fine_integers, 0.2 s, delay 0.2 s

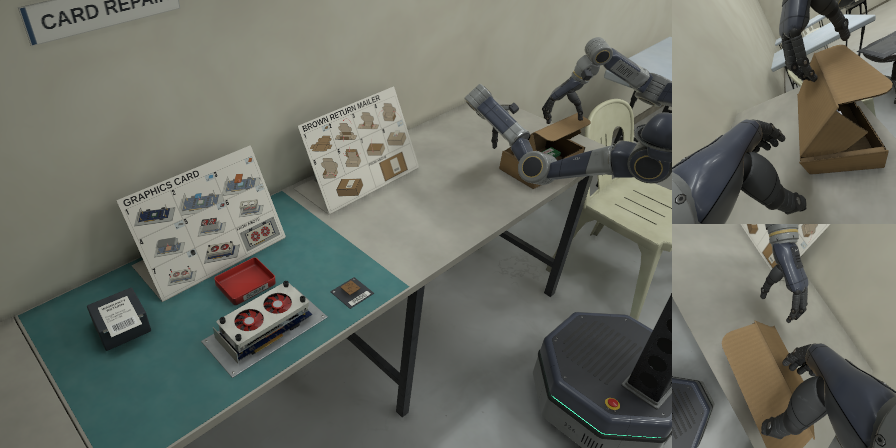R 486 -74 1012, -30 -7 -95, 85 43 -30, 84, tips 15 -3 124, 21 96 125, 4 96 125, -12 97 122, -28 97 106. L 611 84 945, -14 -15 -98, -26 96 -11, 84, tips 15 3 124, 21 -97 125, 4 -96 125, -13 -97 122, -27 -96 106. Base. Camera -362 1643 1988, 59 -50 -63, -65 -76 0
48558,-7441,101170,-15400,-24643,3253,8405,1525,-303,12404,2088,9596,12525,424,9608,12540,-1249,9678,12177,-2784,9720,10557,61126,8433,94497,3828,-29494,1954,8427,1495,288,12432,2101,-9651,12493,376,-9627,12511,-1259,-9706,12184,-2733,-9614,10649,0,0,0

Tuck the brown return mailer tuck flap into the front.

50201,-4357,101169,-18530,-20090,5283,8368,1509,-298,12407,2091,9605,12522,418,9661,12550,-1252,9661,12179,-2794,9721,10556,61512,4419,88286,3849,-29530,1905,8411,1503,300,12429,2097,-9632,12496,387,-9603,12562,-1255,-9723,12182,-2749,-9691,10612,0,-4,1
